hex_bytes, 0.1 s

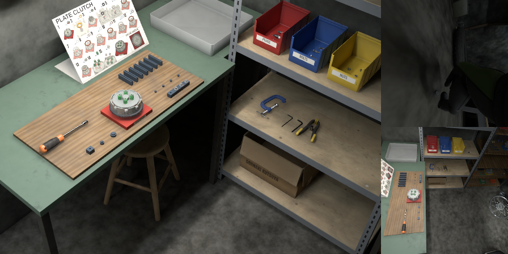R -313 2284 -246, -54 73 -42, 62 0 -79, 8, tips 17 31 106, 18 63 108, 7 44 74, -10 40 66. Base. Camera 2317, 3 69 73, 100 -4 0

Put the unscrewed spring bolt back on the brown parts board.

8047FE80F7F57E47F7EBA800800800800800800800800800800800800800800800
